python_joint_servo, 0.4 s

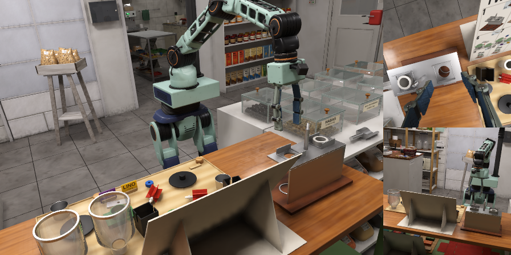R joints -10 49 -23 57 19 70 -9, 698 -7 273, 12 0 -99, -2 -100 0, 67. Torso joints 437. Base. Camera 1284 -668 647, -80 44 -41, 51 86 -8
arm.servo_j([-0.181, 0.860, -0.397, 1.003, 0.325, 1.216, -0.150])
arm.gripper.move(0.067)
torso.move(0.437)
base.move(0.000, 0.000, 0.000)

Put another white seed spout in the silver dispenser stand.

arm.servo_j([-0.021, 0.927, -0.406, 1.021, 0.361, 1.182, -0.332])
